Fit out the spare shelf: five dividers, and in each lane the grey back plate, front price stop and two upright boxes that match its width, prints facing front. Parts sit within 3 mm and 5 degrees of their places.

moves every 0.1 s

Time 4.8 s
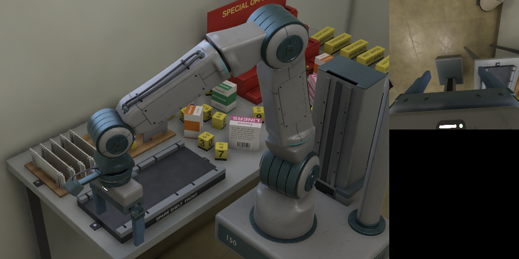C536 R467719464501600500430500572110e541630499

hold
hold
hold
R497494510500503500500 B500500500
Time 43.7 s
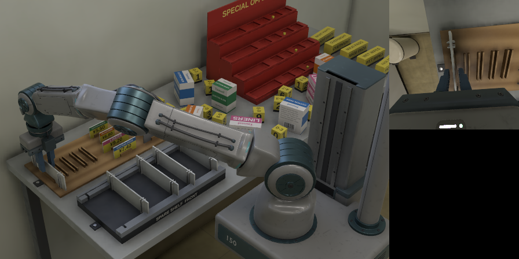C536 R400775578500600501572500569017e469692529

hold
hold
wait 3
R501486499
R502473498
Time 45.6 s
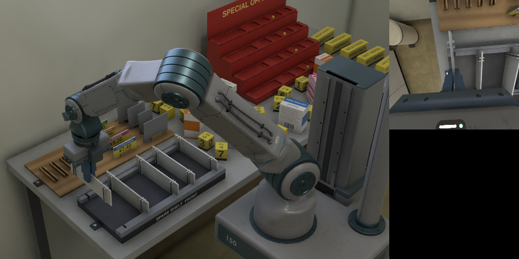C536 R439757542496600504572500569003e500650495

R525520477
R514520486500500500500
R506514495
hold
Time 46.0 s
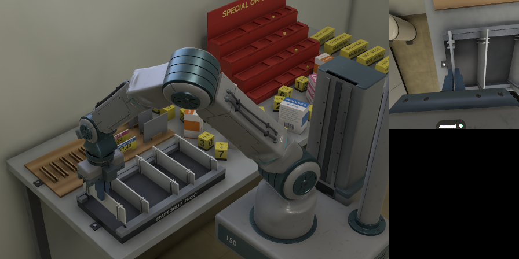C536 R446764535496600504572500569003e502649492

hold
hold
hold
R499502500
R500505499
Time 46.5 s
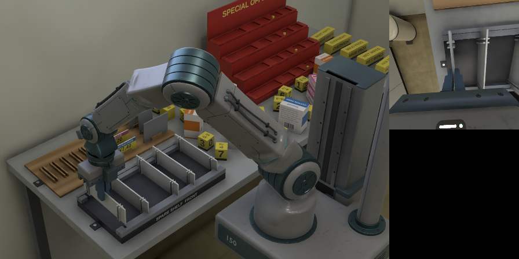C536 R446764536496600504572500569003e502649493

R500507499
R500507499
R500506500
R501505500
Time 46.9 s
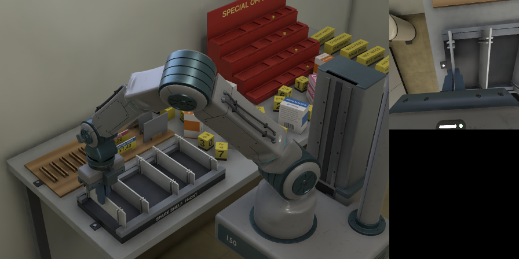C536 R446767535496600504572500569003e501650493

R501506500500500499500
R500507500499500499500
R499508500498500498500
R499507501497500497500
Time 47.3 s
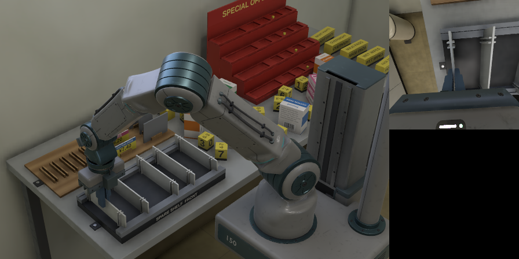C536 R446770535498600503572500569003e498652493

R500505501
hold
hold
R500500500500500500517
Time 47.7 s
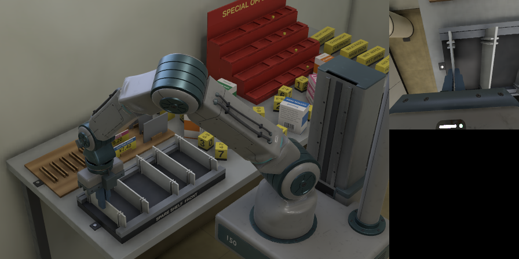C536 R446771536500600501572500569003e497653494

hold
hold
hold
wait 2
R500486500
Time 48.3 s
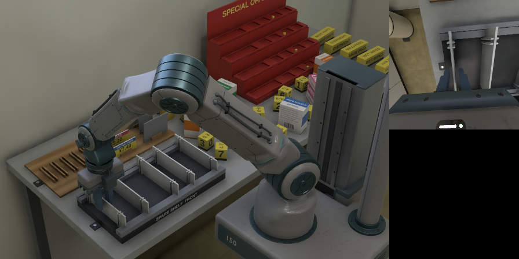C536 R446771536500600501572500569020e497653494

R500472501
R502466505500503500500
R504470513500507500500
R508475528500514500500
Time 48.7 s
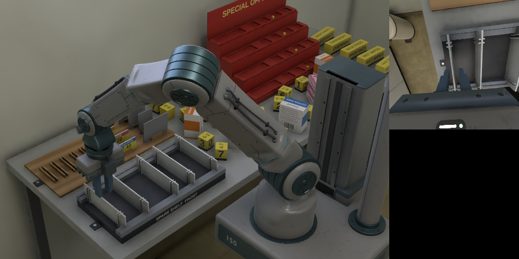C536 R447760538500600501575500566020e503648495

R512479541499520500500
R516484549499524500500e496499514
R516488552500526500500
R516491552500526500500
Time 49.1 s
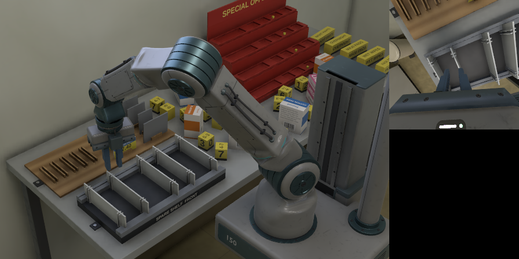C536 R452753556499600500592500540020e502647500

R516493553500526500500
R517495554500527500500
R516496553500527500500
R517498554500527500500
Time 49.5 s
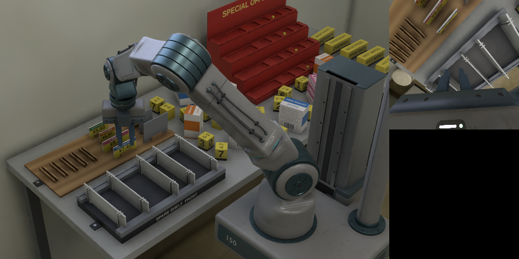C536 R459750577500600500600500503020e497650510

R517500554500527500500
R517501554500527500500e482518530
R516502553500526500500e482520532
R516505553500526500500e484522535
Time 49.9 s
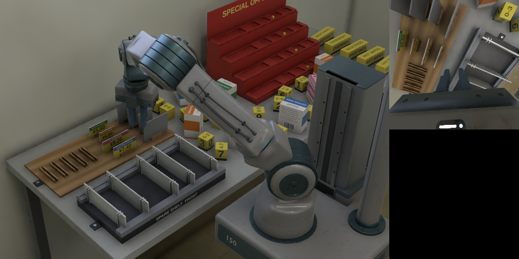C536 R465750599500600500594500466020e489657522

R516508552500526500500e486523538
R516511551500526501500e488524539
R515514547500524501500
R511518535500517500500
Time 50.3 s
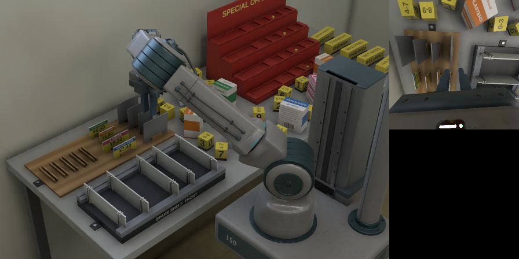C536 R471755620499600499576500435020e484667538

R507519521500510500500
R503513509501505500500
hold
hold
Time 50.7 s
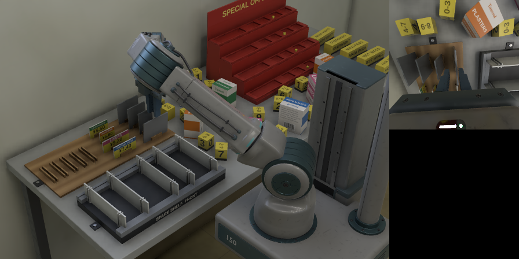C536 R473760626499600500569500428020e483672544

hold
hold
R501505500
R502510500500500499500
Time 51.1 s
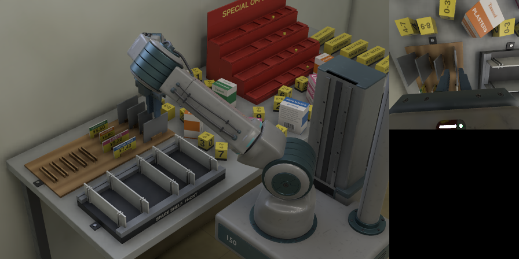C536 R473761625499600500569500428020e483672543

R503517500
R502519500
R501518500
R499514500
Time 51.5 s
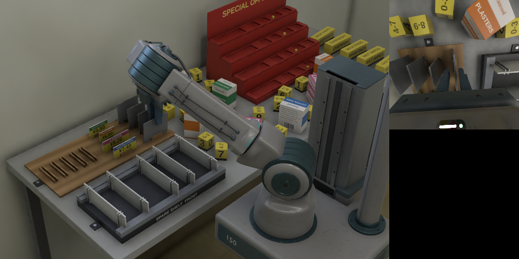C536 R474768626500600500569500428020e481675545

R499507500
R500502500
hold
R500500499500500500480
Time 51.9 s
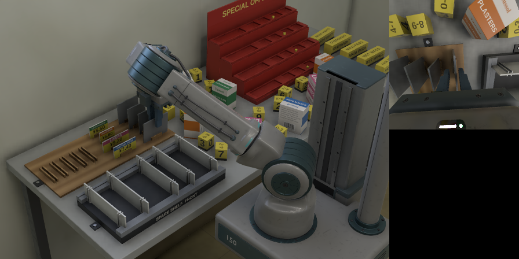C536 R474770626500600500569500428020e481676545

hold
hold
hold
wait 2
R500486500
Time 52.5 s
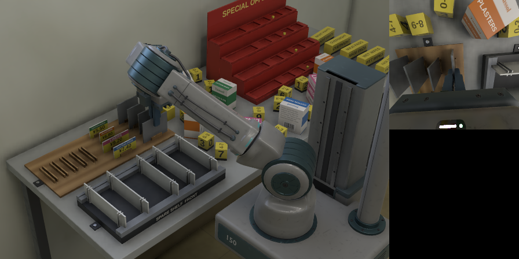C536 R474770625500600500569500428003e481676545

R499472498
R497463489e506483483
R494465478e505481474
R490468466e505479465
